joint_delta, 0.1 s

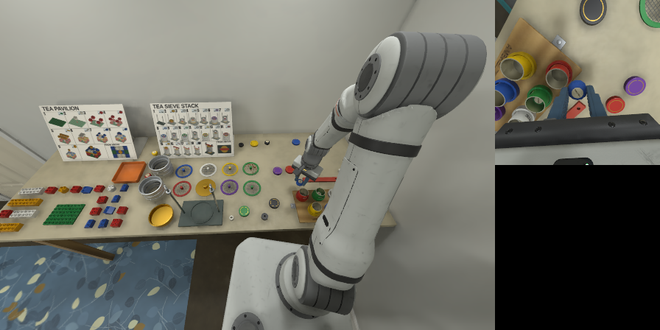R joints 3 22 131 1 27 29, 448 -20 97, 0 1 -100, 55 83 1, 29. Torso joints 485. Base. Head 8 51. Camera -1 161 731, 62 9 -78, 14 -99 0

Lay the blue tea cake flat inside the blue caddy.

R584482535491485425491 B500500500
